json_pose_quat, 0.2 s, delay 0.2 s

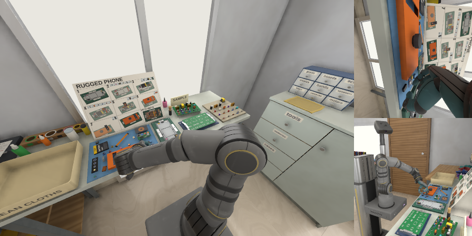R 383 64 869, 8 -67 -74, 99 12 0, 10, tips 14 23 91, 14 55 92, 5 37 62. Base. Camera 15 120 1351, 69 -35 -63, -46 -89 0
{"arm": {"position": [0.383, 0.064, 0.869], "rotation": [0.271, 0.618, 0.699, -0.239], "gripper": 0.010, "thumb": [0.014, 0.023, 0.091], "index": [0.014, 0.055, 0.092], "middle": [0.005, 0.037, 0.062]}, "base": [0.000, 0.000, 0.000]}

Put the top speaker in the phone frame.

{"arm": {"position": [0.382, 0.062, 0.855], "gripper": 0.011, "index": [0.014, 0.055, 0.091]}}
